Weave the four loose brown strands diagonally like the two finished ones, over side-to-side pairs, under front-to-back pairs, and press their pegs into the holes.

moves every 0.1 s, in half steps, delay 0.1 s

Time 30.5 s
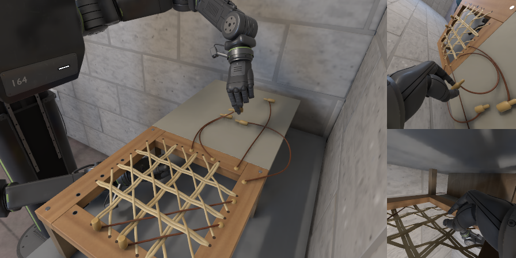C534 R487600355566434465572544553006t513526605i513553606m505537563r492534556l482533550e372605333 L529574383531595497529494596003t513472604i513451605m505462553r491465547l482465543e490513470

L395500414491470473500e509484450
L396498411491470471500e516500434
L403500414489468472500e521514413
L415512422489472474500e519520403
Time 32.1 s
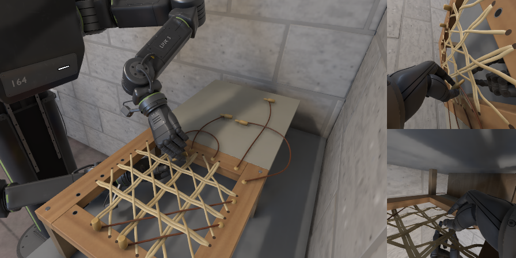C534 R487600355566434465572544553006t513526605i513553606m505537563r492534556l482533550e372605333 L495588354561579505491500600003t513472604i513451605m505462553r491465547l482465543e495522438

L484506499500500502500
L484498499500500512500
L488486500498500523500e498480513
L490480500498500533500e501480526
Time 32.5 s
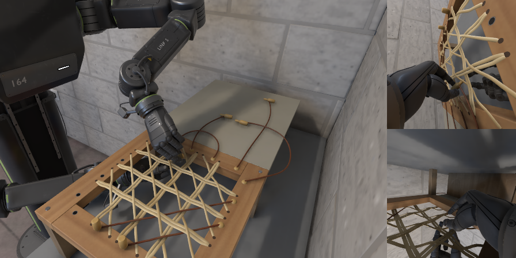C534 R487600355566434465572544553006t513526605i513553606m505537563r492534556l482533550e372605333 L492589354559580506491500600003t513472604i513451605m505462553r491465547l482465543e495522437

L492478499497500537500e499478527
L492480499497500537500e502486532
L490482500497500537500e501492528
L488484500497500537500e501492526
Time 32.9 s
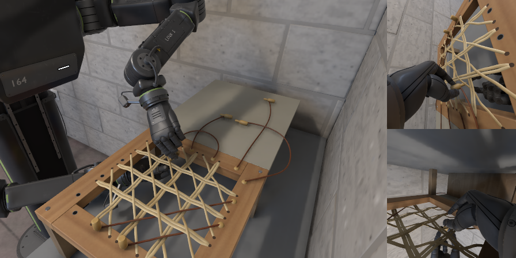C534 R487600355566434465572544553006t513526605i513553606m505537563r492534556l482533550e372605333 L491587354543590505491499600003t513472604i513451605m505462553r491465547l482465543e495519441

L490488500496500535500e500494522
L502492502496500525500
L514496501
L514498501
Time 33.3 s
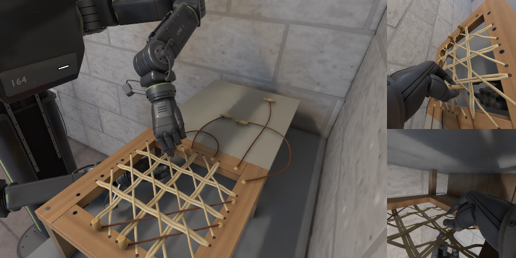C534 R487600355566434465572544553006t513526605i513553606m505537563r492534556l482533550e372605333 L489585354525597503491499600003t513472604i513451605m505462553r491465547l482465543e495518445

hold
L502498502
hold
hold
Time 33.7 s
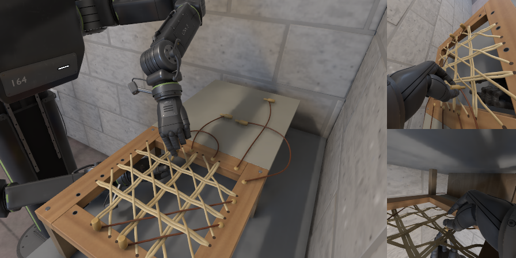C534 R487600355566434465572544553006t513526605i513553606m505537563r492534556l482533550e372605333 L491585354523597502491500600003t513472604i513451605m505462553r491465547l482465543e495518446

hold
R498498502500496498500 L498502502492490499500
R497498505500494498500 L498506502484480499500
L501510504477472498500
L501510504475470496500
